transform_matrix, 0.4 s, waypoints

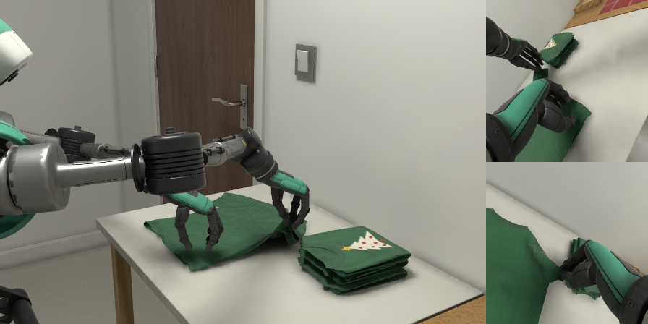R 698 -174 77, 5 -6 -100, 95 -29 6, 0, tips 15 40 124, 21 51 126, 4 49 125, -13 47 122, -27 49 109. L 485 -128 52, 2 -4 -100, -86 51 -4, 28, tips 15 -25 124, 21 -69 125, 4 -69 125, -12 -68 122, -28 -71 109. Base. Camera -24 -1119 593, 51 81 -30, 85 -53 1
right matrix: 0.295 0.954 0.047 0.698 0.955 -0.292 -0.056 -0.174 -0.040 0.062 -0.997 0.077; gripper: 0.000; thumb: 0.015 0.040 0.124; index: 0.021 0.051 0.126; middle: 0.004 0.049 0.125; ring: -0.013 0.047 0.122; little: -0.027 0.049 0.109
left matrix: -0.506 -0.862 0.024 0.485 -0.862 0.505 -0.039 -0.128 0.022 -0.040 -0.999 0.052; gripper: 0.028; thumb: 0.015 -0.025 0.124; index: 0.021 -0.069 0.125; middle: 0.004 -0.069 0.125; ring: -0.012 -0.068 0.122; little: -0.028 -0.071 0.109
base: 0.000 0.000 0.000

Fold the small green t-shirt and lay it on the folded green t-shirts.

right matrix: 0.295 0.954 0.047 0.699 0.955 -0.293 -0.056 -0.174 -0.040 0.062 -0.997 0.077; thumb: 0.020 0.073 0.106; index: 0.019 0.030 0.116; middle: 0.005 0.040 0.119; little: -0.028 0.049 0.109
left matrix: -0.699 -0.715 0.021 0.480 -0.715 0.698 -0.035 -0.120 0.010 -0.039 -0.999 0.063; middle: 0.004 -0.070 0.125; ring: -0.012 -0.069 0.122; little: -0.028 -0.070 0.109
